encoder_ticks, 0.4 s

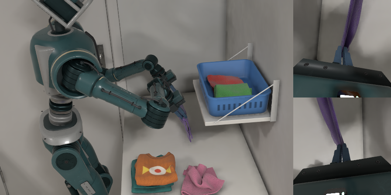R joints 63 37 -90 112 30 -77 2, 481 -113 904, 55 1 -84, 83 -16 54, 5. L joints 24 15 -34 103 19 -83 -65, 515 84 902, 49 -21 -84, -84 16 -53, 6. Torso joints 466. Base. Camera -25 -1564 1845, 20 85 -48, 96 -27 -8
2761,2468,1024,3322,2393,1175,2066,5,2324,2221,1666,3221,2268,1109,1311,6,466,0,0,2048

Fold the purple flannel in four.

2719,2420,966,3364,2297,1076,2166,0,2215,2279,1661,3318,2232,1153,1335,5,466,0,0,2048
